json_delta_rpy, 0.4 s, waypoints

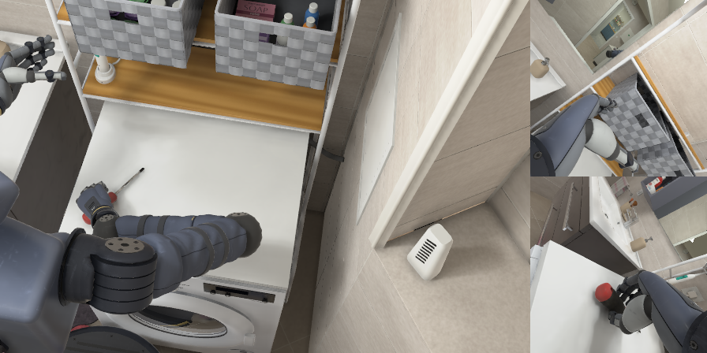R 413 -31 21, 43 -4 -90, 52 83 20, 26, tips 15 27 124, 21 69 125, 4 68 125, -12 63 122, -28 65 109. L 489 -6 510, 55 -83 -3, -81 -55 20, 96, tips 15 12 123, 21 -106 124, 4 -106 125, -13 -107 122, -28 -104 102. Camera -220 -476 1442, 49 3 -87, 15 -99 6

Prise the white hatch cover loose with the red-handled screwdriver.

{"right": {"position": {"x": 0.9, "y": -1.0, "z": 18.0}, "rotation": {"roll": 0.1, "pitch": 0.0, "yaw": 0.0}, "grip": 0.13, "thumb": {"thumb_x": 1.8, "thumb_y": 20.6, "thumb_z": -6.5}, "index": {"index_x": -0.6, "index_y": -13.3, "index_z": -3.3}, "middle": {"middle_x": 0.4, "middle_y": -7.5, "middle_z": -2.5}, "ring": {"ring_x": 0.0, "ring_y": 0.5, "ring_z": 0.0}, "little": {"little_x": 0.1, "little_y": 0.3, "little_z": 0.0}}, "left": {"position": {"x": -0.6, "y": -0.9, "z": 0.3}, "rotation": {"roll": -0.4, "pitch": 0.1, "yaw": 0.0}}}
